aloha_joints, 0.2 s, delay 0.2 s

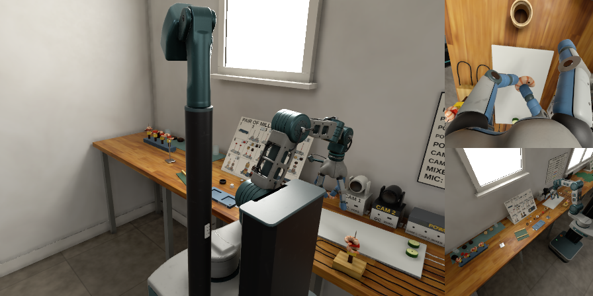R joints 94 6 19 92 -5 68 26, -13 -563 1005, 3 -2 -100, -52 -85 0, 9, tips 0 -14 156, 102 0 154, 0 15 157, -102 0 153. Torso joints 586. Base. Camera -461 483 1558, 68 -65 -33, -68 -73 2
[1.648, 0.112, 0.327, 1.607, -0.090, 1.195, 0.447, 0.06, 0.000, -0.014, 0.156, 0.102, 0.000, 0.154, 0.000, 0.015, 0.157, -0.102, 0.000, 0.153, 0.586, 0.000, 0.000, 0.000]

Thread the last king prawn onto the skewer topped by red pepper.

[1.663, 0.125, 0.115, 1.651, -0.300, 1.388, 0.359, 0.00, 0.000, -0.011, 0.155, 0.103, 0.000, 0.153, 0.000, 0.008, 0.154, -0.102, 0.000, 0.153, 0.586, 0.000, 0.000, 0.000]
